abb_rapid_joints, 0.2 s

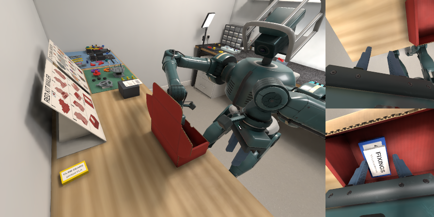R joints 102 22 -102 90 -79 83 -113, 479 -64 31, 0 0 -100, 1 100 0, 61. L joints 112 48 -90 100 -76 100 23, 457 220 170, 8 0 -100, -51 -86 -4, 40. Torso joints 243. Base. Camera 798 346 535, -43 -68 -59, -86 50 5
T_ROB_R: MoveAbsJ [101.8,22.2,-102.1,89.9,-79.2,82.6,-113.5], vmax, fine, tool0;
T_ROB_R: g_MoveTo 60.7;
T_ROB_L: MoveAbsJ [112.4,47.9,-90.3,100.2,-75.7,100.5,22.7], vmax, fine, tool0;
T_ROB_L: g_MoveTo 39.8;
Set_torso [242.9];
Set_base [0.0,0.0,0.0];

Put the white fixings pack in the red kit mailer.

T_ROB_R: MoveAbsJ [104.3,22.5,-101.9,90.1,-76.9,83.8,-113.8], vmax, fine, tool0;
T_ROB_L: MoveAbsJ [112.3,48.0,-90.3,100.4,-75.8,100.4,22.7], vmax, fine, tool0;
Set_torso [244.0];
Set_base [0.1,-0.1,0.0];
